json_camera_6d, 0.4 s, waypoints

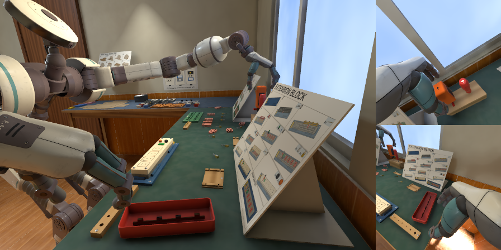R -157 105 301, 5 75 66, 100 -6 0, 80, tips 21 8 153, 30 108 155, 6 108 155. L 365 -194 949, 4 96 27, -98 -2 21, 87, tips 21 -5 153, 30 -112 155, 5 -112 155. Base. Camera 329, -6 -96 -28
{"right": {"position": [-0.157, 0.105, 0.301], "rotation": [-0.035, -0.661, 0.749, 0.998, -0.058, -0.004], "gripper": 0.080, "thumb": [0.021, 0.008, 0.153], "index": [0.030, 0.108, 0.155], "middle": [0.006, 0.108, 0.155]}, "left": {"position": [0.365, -0.194, 0.949], "rotation": [-0.210, 0.277, -0.938, -0.977, -0.015, 0.214], "gripper": 0.087, "thumb": [0.021, -0.005, 0.153], "index": [0.030, -0.112, 0.155], "middle": [0.005, -0.112, 0.155]}, "base": [0.000, 0.000, 0.000]}

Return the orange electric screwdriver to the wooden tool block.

{"right": {"position": [-0.157, 0.105, 0.301], "rotation": [-0.035, -0.662, 0.749, 0.998, -0.058, -0.004], "gripper": 0.080, "thumb": [0.022, 0.009, 0.153], "index": [0.030, 0.108, 0.155], "middle": [0.006, 0.108, 0.155]}, "left": {"position": [0.346, -0.233, 0.941], "rotation": [-0.213, 0.290, -0.933, -0.976, -0.025, 0.215], "gripper": 0.089, "thumb": [0.022, -0.003, 0.153], "index": [0.029, -0.113, 0.155], "middle": [0.006, -0.113, 0.155]}, "base": [0.000, 0.000, 0.000]}
